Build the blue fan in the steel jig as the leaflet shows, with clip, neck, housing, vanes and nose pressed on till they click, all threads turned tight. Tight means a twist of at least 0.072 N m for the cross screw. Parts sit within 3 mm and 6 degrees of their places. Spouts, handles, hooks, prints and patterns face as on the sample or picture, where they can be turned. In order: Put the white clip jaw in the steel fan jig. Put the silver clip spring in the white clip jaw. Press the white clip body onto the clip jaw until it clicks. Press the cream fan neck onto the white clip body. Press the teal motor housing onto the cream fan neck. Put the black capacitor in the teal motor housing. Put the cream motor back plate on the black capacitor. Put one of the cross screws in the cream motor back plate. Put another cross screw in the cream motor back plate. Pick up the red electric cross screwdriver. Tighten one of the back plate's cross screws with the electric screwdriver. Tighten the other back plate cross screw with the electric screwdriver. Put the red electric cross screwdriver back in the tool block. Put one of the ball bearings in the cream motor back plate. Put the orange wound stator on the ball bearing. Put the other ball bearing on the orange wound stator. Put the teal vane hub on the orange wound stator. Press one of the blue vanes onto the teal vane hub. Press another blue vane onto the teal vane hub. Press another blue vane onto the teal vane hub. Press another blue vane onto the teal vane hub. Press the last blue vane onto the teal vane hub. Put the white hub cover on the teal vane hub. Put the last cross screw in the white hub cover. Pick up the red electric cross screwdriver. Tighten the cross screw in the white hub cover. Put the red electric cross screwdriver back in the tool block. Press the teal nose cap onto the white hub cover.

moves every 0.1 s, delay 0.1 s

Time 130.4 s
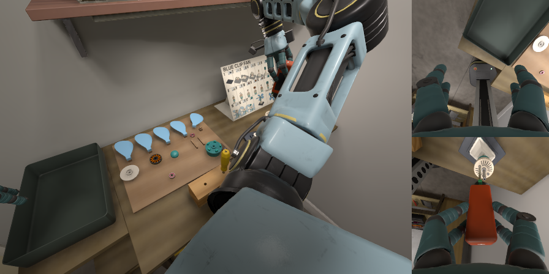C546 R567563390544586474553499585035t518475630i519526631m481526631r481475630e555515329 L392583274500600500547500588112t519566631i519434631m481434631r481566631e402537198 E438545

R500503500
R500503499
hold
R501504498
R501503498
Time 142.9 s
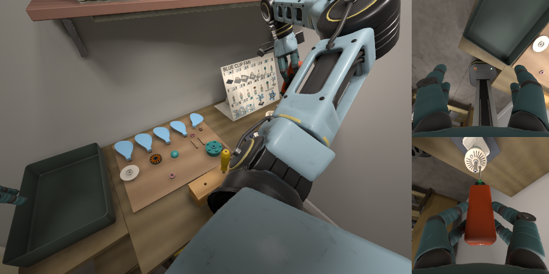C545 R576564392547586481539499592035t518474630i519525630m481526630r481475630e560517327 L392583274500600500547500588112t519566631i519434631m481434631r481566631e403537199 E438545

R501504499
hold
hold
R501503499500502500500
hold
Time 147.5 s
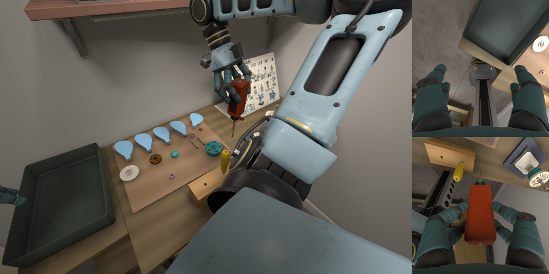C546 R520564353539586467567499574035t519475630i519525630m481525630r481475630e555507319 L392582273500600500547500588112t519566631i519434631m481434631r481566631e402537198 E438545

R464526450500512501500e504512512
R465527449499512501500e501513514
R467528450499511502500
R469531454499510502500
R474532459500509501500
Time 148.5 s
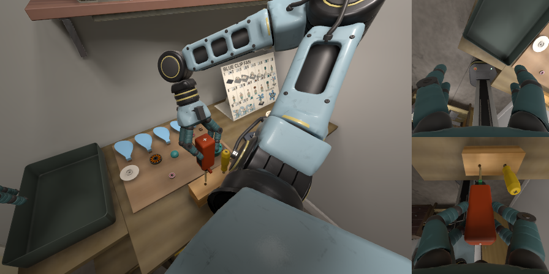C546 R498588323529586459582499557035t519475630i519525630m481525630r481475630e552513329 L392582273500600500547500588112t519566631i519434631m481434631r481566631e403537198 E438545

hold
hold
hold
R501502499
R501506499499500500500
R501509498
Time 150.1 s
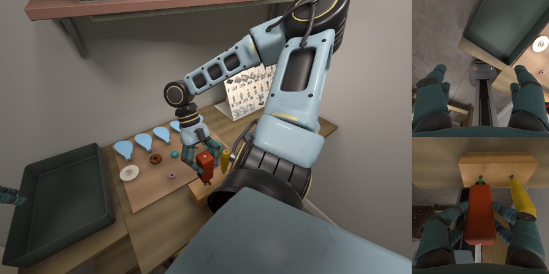C546 R497605323529586458582500557035t519475630i519525630m481525630r481475630e547519336 L392582273500600500547500588112t519566631i519434631m481434631r481566631e403537198 E438545

R501503499t500525491i500460480m500459478r500541478
Rt500509498i500485496m500484496r500515496
Rt500499500i500501500m500501500r500499500
Rt500497500i500503500m500503500r500497500
Rt500495500i500505500m500505500r500496500
Rt500494500i500505500m500505500r500495500
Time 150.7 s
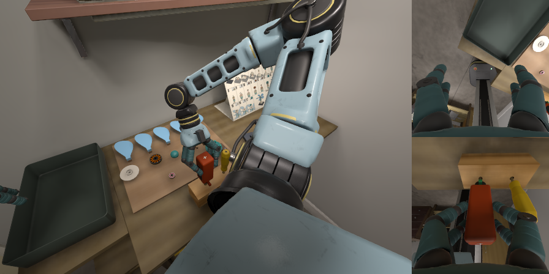C546 R497606323529586458582500557041t519472630i519528631m481528631r481472631e547519337 L392582273500600500547500588112t519566631i519434631m481434631r481566631e403537198 E438545

Ri500505500m500505500r500495500
Ri500503500m500503500r500497500
Rt500500501
hold
hold
R500489498
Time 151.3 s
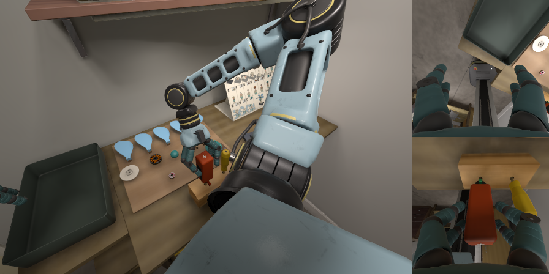C546 R498606323529586458582500557050t519467631i519533631m481533631r481467631e547519337 L392582273500600500547500588112t519566631i519434631m481434631r481566631e403537198 E438545

R500479498
R501472498
R501473498
R501481499
hold
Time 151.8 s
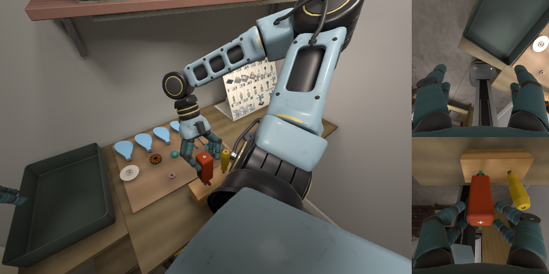C546 R497597323528586458582500557049t519467631i519533631m481533631r481467631e549517333 L392582273500600500547500588112t519566631i519434631m481434631r481566631e402537198 E438545

R501497499500500500500
hold
hold
Rt500499500
Rt500495501i500505502m500505502r500495502
Rt500484502i500516503m500516503r500484503
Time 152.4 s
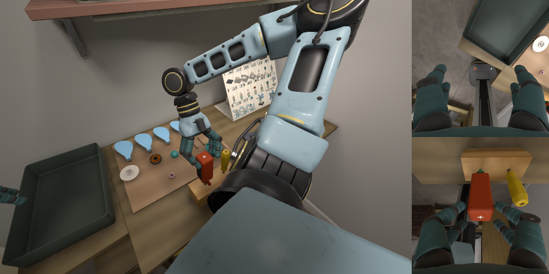C546 R498596323528586458582500557050t519467631i519533631m481533631r481467631e550516332 L392582273500600500547500588112t519566631i519434631m481434631r481566631e402537198 E438545

Rt499474501i500526501m500526501r500474501
Rt499475499i500528499m500528499r500472499
Rt500481498m500521498r500479498
Rt500490498r500488498
Ri500505499
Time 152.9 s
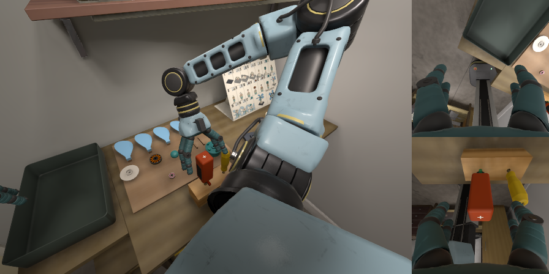C546 R498596323528586458582500557110t519437632i519563632m481563632r481437632e550516332 L392582273500600500547500588112t519566631i519434631m481434631r481566631e403537198 E438545

hold
R500498499t500506500i500495500m500494500r500505500
R500490499t500512500i500488500m500488500r500512500
R499481499t500512500
R493481503501497501500t500511499i500490499m500490499r500510499
R484488509502492501500t500511499i500490499m500490499r500510499
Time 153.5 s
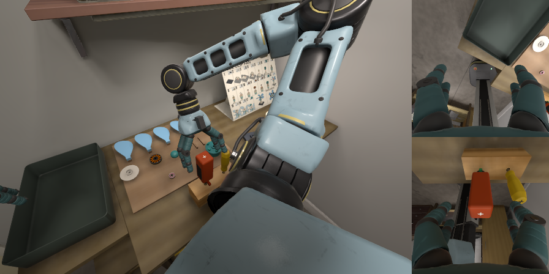C546 R497593323528586458582500557096t519445631i519557632m481557632r481443632e551515331 L392582273500600500547500588112t519566631i519434631m481434631r481566631e403537198 E438545

R472501516504482503500t500511495i500489499m500489500r500510499e470506520
R464513522506472506500t500513488i500488493m500489493r500511493e459507523
R459521524507465509500t500517483i500487487m500488488r500513487
R459524523507462510500t500514485i500484482m500483482r500517482
R461528522506462511500t500510489i500487485m500486485r500514485
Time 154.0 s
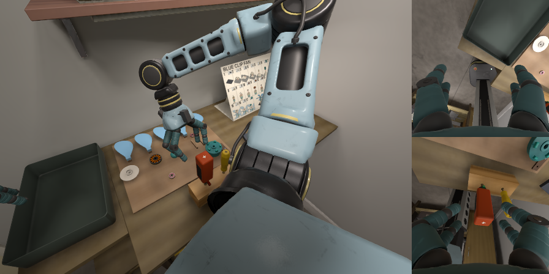C546 R486594331533590473563500578060t519464621i519541626m481541627r481459626e539517338 L392583273500600500547500588112t519566631i519434631m481434631r481566631e403537198 E438545

R464532521505461512500t500508494i500490489m500489489r500511489
R469538519504461513500t500502497i500491493m500492492r500508493
R474542516503461514500t500503498i500497497m500498497r500502497
R481547512501461514500t500502499i500497498m500498498r500502498
R488551507500461514500t500502499m500498499r500502499
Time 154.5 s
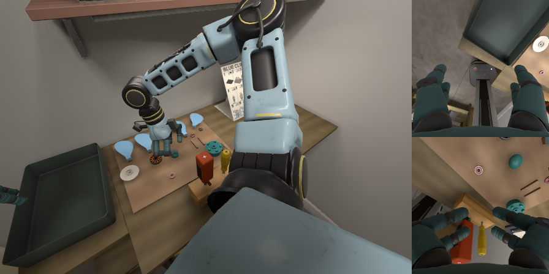C546 R471609341527596497510501600033t519475609i519525610m481525610r481475610e525521343 L392583273500600500547500588112t519566631i519434631m481434631r481566631e403537198 E438545

R494554503498461513500t500506497i500491495m500491495r500509495
R499555500497461513500t500502500i500497499m500498499r500503499
R501555499496461512500t500499501i500500501r500500501
R502553499495464511500i500503502r500497502
R502545499496473508500
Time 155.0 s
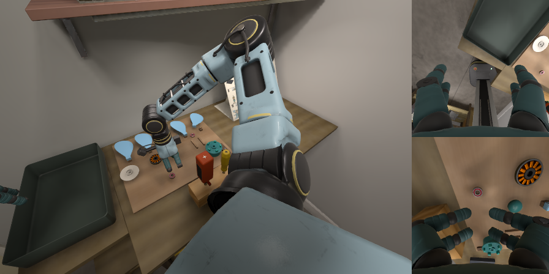C546 R467632344508600503454501589025t519479608i519520608m481521608r481480608e523531348 L392583273500600500547500588112t519566631i519434631m481434631r481566631e403537198 E438545

R502535499497483505500
R501520498
hold
R500502498500499501500
R501500499
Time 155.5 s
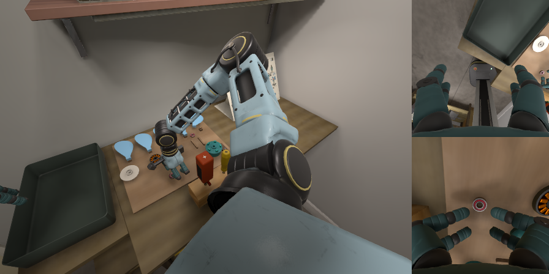C546 R467646343501600500433500574029t519477609i519522609m481522609r481478609e522538350 L392583273500600500547500588112t519566631i519434631m481434631r481566631e403537198 E438545

hold
hold
R501504499
R501509499
R501511499
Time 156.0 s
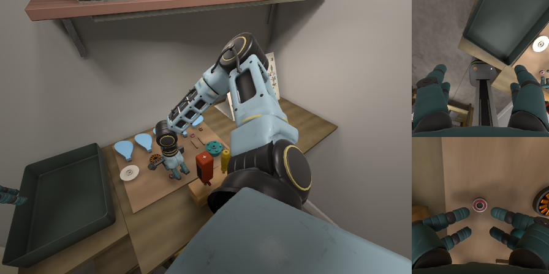C546 R467647343500600500432500574029t519477609i519522609m481522609r481477609e522538350 L392583273500600500547500588112t519566631i519434631m481434631r481566631e403537198 E438545

R501509499
R501505499
hold
hold
hold
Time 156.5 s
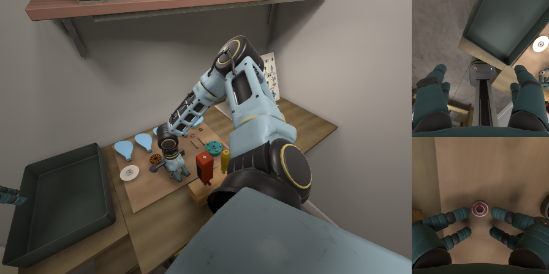C546 R467651343500600500432500574029t519477609i519522609m481522609r481477609e519540350 L392583273500600500547500588112t519566631i519434631m481434631r481566631e403537198 E438545

Rt500505500i500495500m500495500r500505500
hold
Rt500505500i500495500r500505500
Rt500505500i500495500m500495500r500505500
Rt500505500i500495500m500496500r500505500
Rt500503500i500495500m500496500r500505500
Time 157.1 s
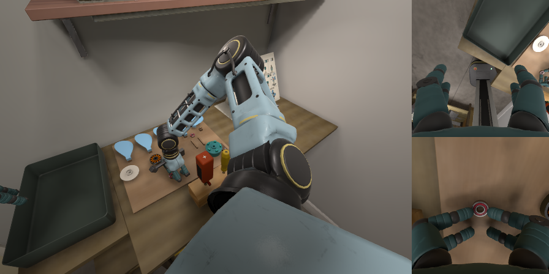C546 R467651343500600500432500574017t519484609i519517609m481517609r481483609e519540350 L392583273500600500547500588112t519566631i519434631m481434631r481566631e403537198 E438545

Rt500499500i500501500m500496500r500505500
Rm500496501r500505500
Rm500496500r500505500
Rm500495500r500505500
Rm500495500r500505500
